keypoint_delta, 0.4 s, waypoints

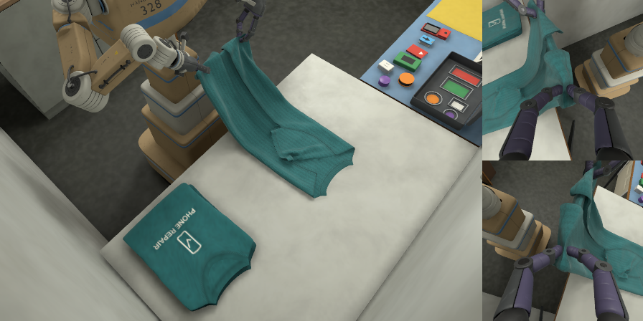R -187 914 864, 35 81 47, 90 -16 -40, 3, tips 0 -7 143, 0 12 143. L -55 912 1001, -44 81 -40, -50 16 85, 2, tips 0 14 145, 0 -6 146. Base. Camera 1163, -5 87 49, 100 6 0

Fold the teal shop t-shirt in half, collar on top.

R489500509503499498495500503t500521488i500470483 L490499509501500497496501505t500474486i500536475 B500500500
